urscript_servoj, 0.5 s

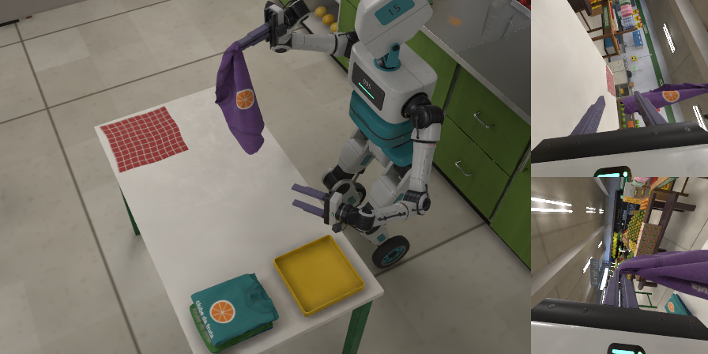R joints 100 20 -38 93 34 -82 -54, 615 -98 1436, 97 25 -4, -4 0 -100, 5. L joints 24 33 6 88 103 -69 -153, 587 237 1001, 53 -84 -10, 0 -12 99, 69. Torso joints 313. Base. Camera 1237 1257 2557, -29 -57 -77, -88 47 -1
servoj([1.7376, 0.3470, -0.6669, 1.6258, 0.5975, -1.4267, -0.9420]) # right
rq_move(245) # right
servoj([0.4269, 0.5838, 0.0980, 1.5437, 1.7970, -1.2116, -2.6707]) # left
rq_move(118) # left
set_torso([0.313])
set_base([0.000, 0.000, 0.0000])

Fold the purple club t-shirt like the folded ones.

servoj([1.7301, 0.3536, -0.6448, 1.6241, 0.6453, -1.4030, -0.9724]) # right
rq_move(251) # right
servoj([0.4211, 0.5921, 0.0881, 1.5597, 1.7937, -1.2093, -2.5947]) # left
set_base([0.000, 0.000, 0.0003])
